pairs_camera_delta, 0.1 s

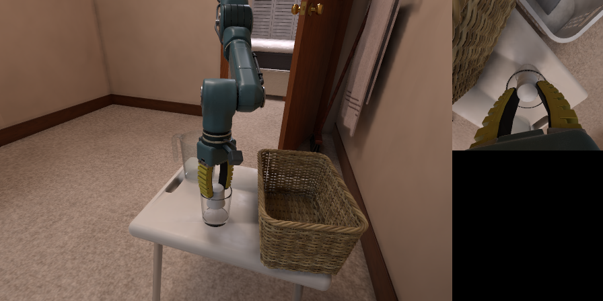R -26 96 586, -4 89 46, -72 30 -63, 37. Base. Camera 871, 4 -89 -46

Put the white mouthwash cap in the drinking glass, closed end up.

position x=+0 y=+1 z=+0 rotation rx=+0.1 ry=+0.0 rz=+0.0 grip=+15 | base forward=+0 left=+0 turn_left=+0.0
